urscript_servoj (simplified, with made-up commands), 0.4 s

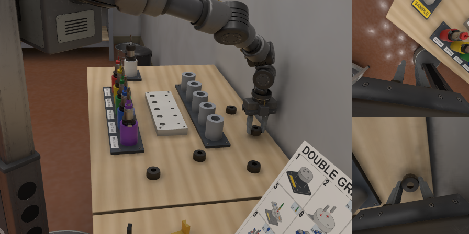R joints 74 30 -124 42 -49 19 -120, 596 -452 27, 0 0 -100, 81 -58 0, 41. L joints 106 54 -116 135 -74 -2 -23, 381 336 262, 0 0 -100, -20 -98 0, 25. Torso joints 930. Base. Camera -554 -1063 738, 67 58 -47, 68 -73 6
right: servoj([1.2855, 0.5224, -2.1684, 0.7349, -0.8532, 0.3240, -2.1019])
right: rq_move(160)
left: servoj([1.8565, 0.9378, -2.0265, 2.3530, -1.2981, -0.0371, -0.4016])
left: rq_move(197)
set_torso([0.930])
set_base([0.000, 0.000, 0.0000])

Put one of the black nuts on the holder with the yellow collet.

right: servoj([1.4815, 0.6263, -2.1398, 1.2964, -0.9484, 0.0866, -2.1365])
right: rq_move(252)
left: servoj([1.8555, 0.9385, -2.0267, 2.3487, -1.2974, -0.0364, -0.4064])
set_base([0.000, 0.000, 0.0002])
